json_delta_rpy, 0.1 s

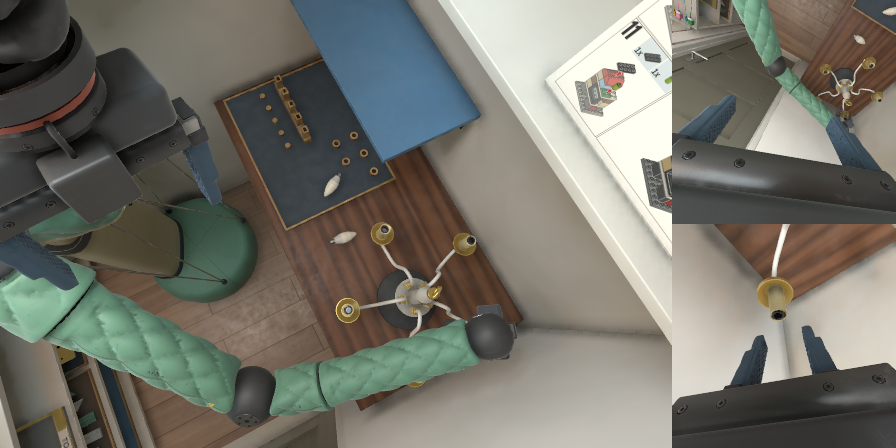R 1000 -475 305, 48 -1 -88, 3 100 0, 43. L 463 -317 933, -6 -28 -96, 83 51 -20, 110. Base. Camera 601 -400 1215, 5 24 -97, 99 -11 2

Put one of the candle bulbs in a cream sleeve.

{"right": {"position": {"x": -9.0, "y": 20.9, "z": 11.0}, "rotation": {"roll": -0.9, "pitch": 0.3, "yaw": 2.1}}}
